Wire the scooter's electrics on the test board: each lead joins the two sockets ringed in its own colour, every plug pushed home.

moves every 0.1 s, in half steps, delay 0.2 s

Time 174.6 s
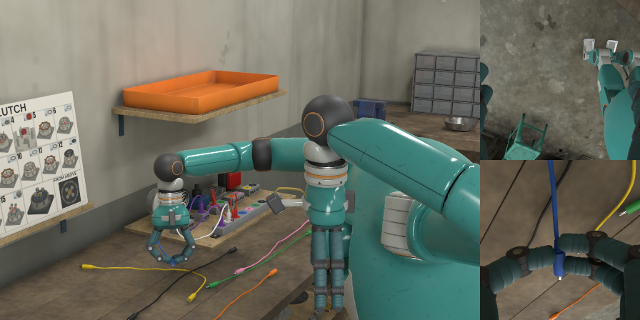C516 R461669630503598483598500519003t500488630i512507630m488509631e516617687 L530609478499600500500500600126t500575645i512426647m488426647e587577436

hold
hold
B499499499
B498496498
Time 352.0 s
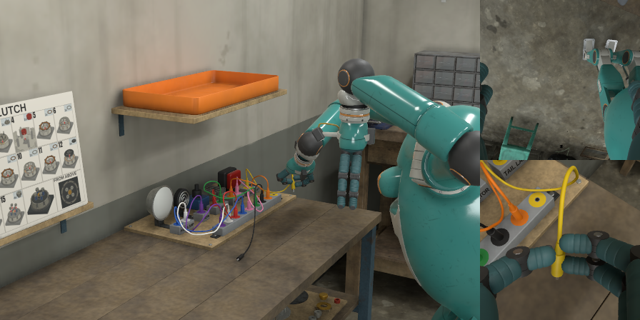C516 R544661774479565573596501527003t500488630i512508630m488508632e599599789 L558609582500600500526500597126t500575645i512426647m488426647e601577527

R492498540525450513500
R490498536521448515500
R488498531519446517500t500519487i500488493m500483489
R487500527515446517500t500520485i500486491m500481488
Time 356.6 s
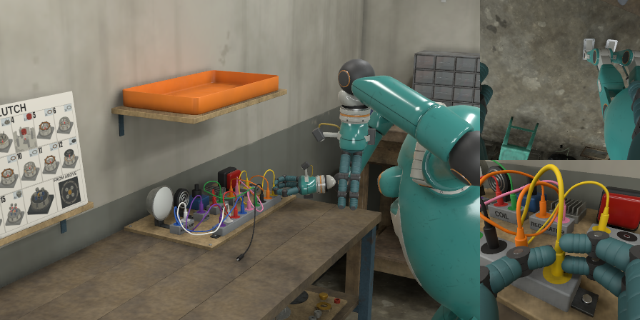C516 R527673794401509510509489599003t500488630i512508630m488508632e626605798 L558609582500600500526500597126t500575645i512426647m488426647e601577527

R500498500t500521484i500485491m500480487
Rt500518487i500488493m500482489
Rt500517488i500489493m500483490
Rt500518487i500488493m500483489
R500500500t500512491i500494495m500490492
Rt500499498i500505499m500503497
R502500500t500491499i500513500m500512498
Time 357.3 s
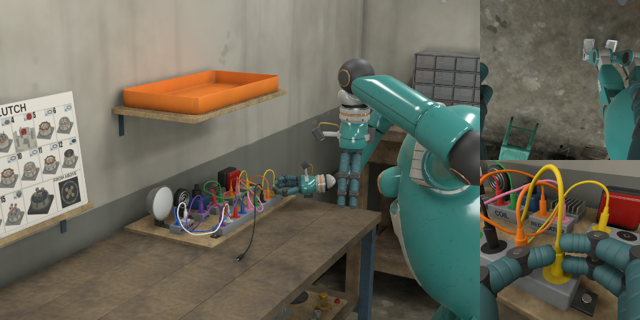C516 R527672794401509510509489599003t500488631i512508630m488508632e626605798 L558609582499600500526500597126t500575645i512426647m488426647e601577527

R508500498t500489500i500514501m500513499
R520494497i500510501m500511500
R528488497t500496500i500504501m500505500
R534482498m500501500
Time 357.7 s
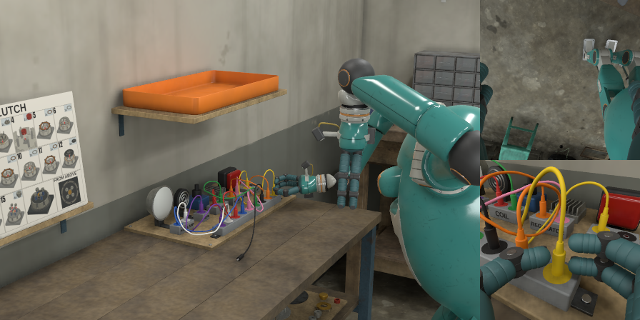C516 R528672794401509510509489599023t500479630i512519630m488519630e627604798 L558609582499600500526500597126t500575645i512426647m488426647e601577527

R538478496
R534478496t500501500
R526482497
R514492499
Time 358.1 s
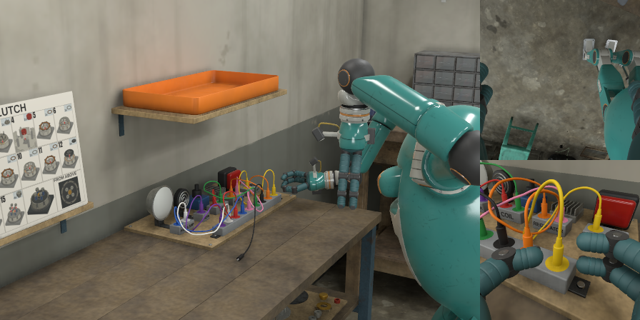C516 R536668793401509510509489599027t500477630i512522631m488521630e634599799 L558609582500600500526500597126t500575645i512426647m488426647e601577527

hold
hold
R498500500
R502496498498498500500
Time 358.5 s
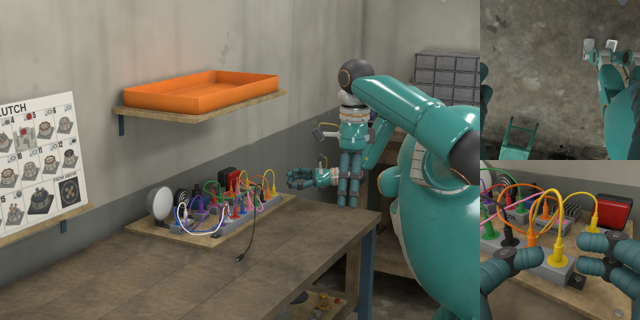C516 R539666793401509510509489599026t500478630i512522631m488521630e636598799 L558609582500600500526500597126t500575645i512426647m488426647e601577527

R522484493498486494500
R539472486499474488500
R532472470499462480500
R514482455501454474500
R499492452503456472500
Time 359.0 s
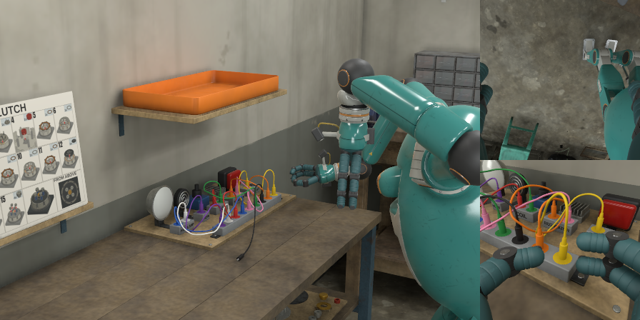C516 R544662790401516496494490599026t500478630i512522631m488521630e644590798 L558609582499600500526500597126t500575645i512426647m488426647e601577527

R488496453508462470500
R483498451510476466500
R479498447510488464500
R479498449510502468500
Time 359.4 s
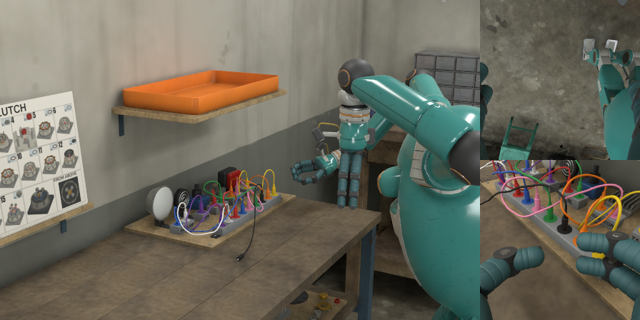C516 R544661778413537468462491592026t500478630i512522631m488521630e647585797 L558609582500600500526500597126t500575645i512426647m488426647e601577527

R478498453509514472500
R481500451509522472500
R481502449507530472500
R479502451505538474500
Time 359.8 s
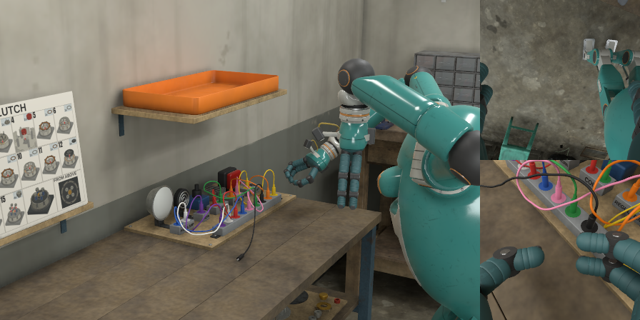C516 R539661767423559474464494593026t500478630i512522631m488521630e643585797 L558609582500600500526500597126t500575645i512426647m488426647e601577527

R476502453503544474500e426532506
R476502453501548474500
R479502451499550474500
R475498451497554476500
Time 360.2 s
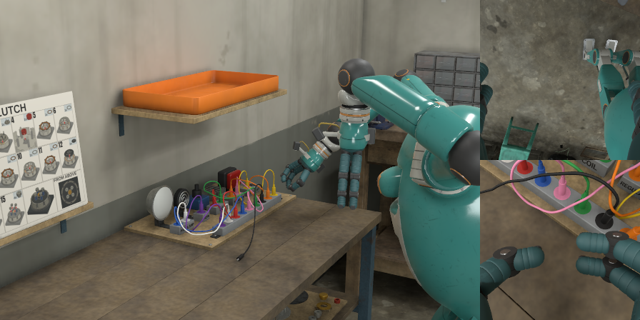C516 R535662756433574498491496600026t500478630i512522631m488521630e628591797 L558609582500600500526500597126t500575645i512426647m488426647e601577527

R475502451495556476500
R477504451493554476500
R475502451489554477500
R475504451489554479500e407510445
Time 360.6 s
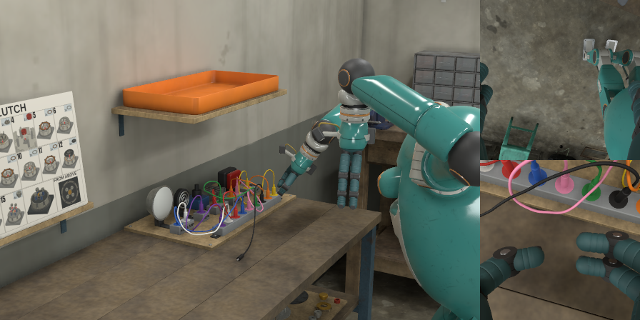C516 R530662745452586518531497595026t500478630i512522631m488521630e601597790 L558609582499600500526500597126t500575645i512426647m488426647e601577527

R473504449487554481500
R473504447485554483500e429508442
R473506447483554485500e439506445
R471506444481554489500e447510445
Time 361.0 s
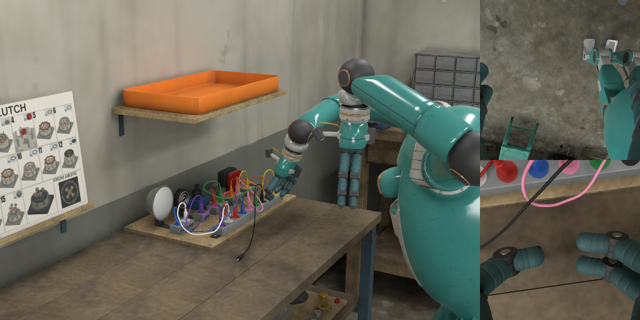C516 R525663734476594524566498575026t500478630i512522631m488521630e583600777 L558609582500600500526500597126t500575645i512426647m488426647e601577527

R469510442480554491500
R467506438478554493500
R469510436478554493500
R467510432476552497500
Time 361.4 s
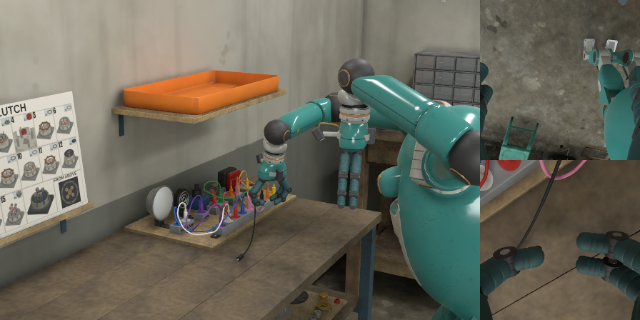C516 R519665721493599515591500542026t500478630i512522631m488521630e572603765 L558609582499600500526500597126t500575645i512426647m488426647e601577527

R464514428476552499500
R462516424478554501500
R462516420478554503500
R464518420480548505500
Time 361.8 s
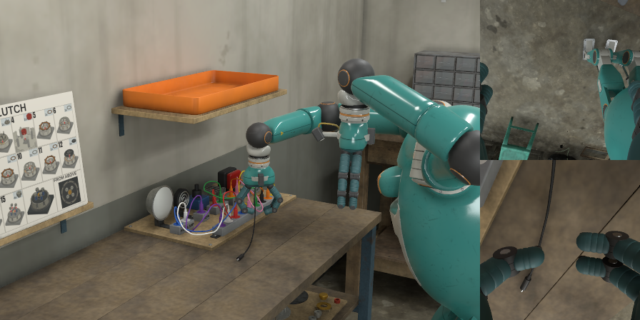C516 R512667705500600498600500502026t500478630i512522631m488521630e566609755 L558609582500600500526500597126t500575645i512426647m488426647e601577527

R468520426486538505500
R471520432490528505500
R477520445494518504500
R484518461498510502500
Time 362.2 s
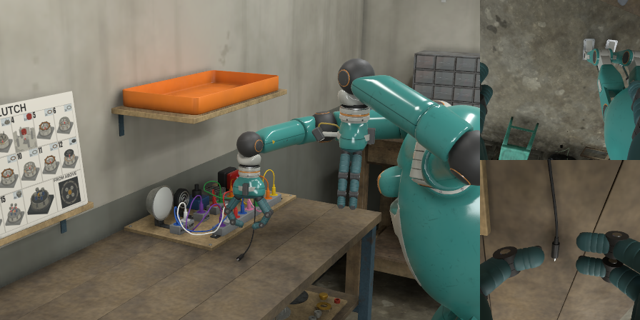C516 R504671687496599485595499469026t500478630i512522631m488521630e562613744 L558609582500600500526500597126t500575645i512426647m488426647e601577527

R491510480
hold
hold
R502522502500502502500
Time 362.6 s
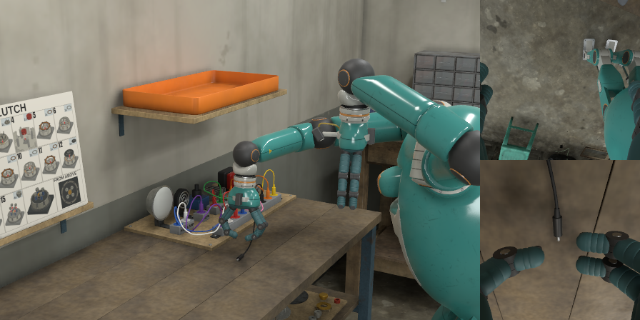C516 R501674680494598484593499462026t500478630i512522631m488521630e561615739 L558609582500600500526500597126t500575645i512426647m488426647e601577527

R502546504500504502500
R504552504500504500500
R502544502
R502536502
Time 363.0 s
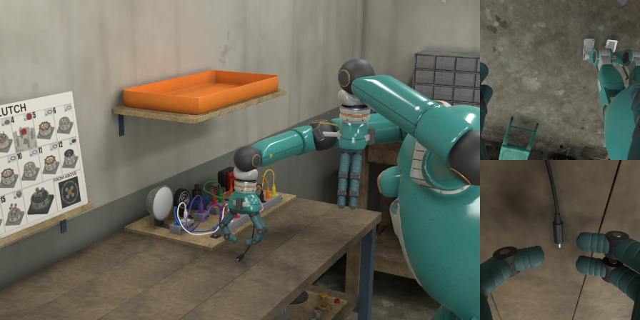C516 R501681680493598484592500461026t500478630i512522631m488521630e561619739 L558609582500600500526500597126t500575645i512426647m488426647e601577527

R500528500
R500520500
R500514500
R500508500
